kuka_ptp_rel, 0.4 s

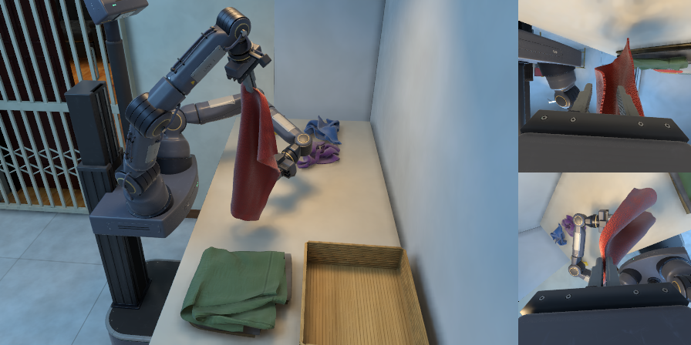R joints 22 24 77 53 -26 108 72, 427 -136 529, 12 45 -88, -50 -74 -45, 5. L joints 19 76 52 70 -3 82 76, 448 -43 141, -62 -72 -31, 76 -65 0, 42. Torso joints 484. Base. Camera 584 -1339 973, -10 85 -52, 99 11 -1

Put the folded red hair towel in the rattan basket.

R: GRIP(2.7)
L: PTP_REL {A1 -1.40, A2 0.32, A3 -0.21, A4 1.46, A5 0.00, A6 -1.47, A7 0.02}
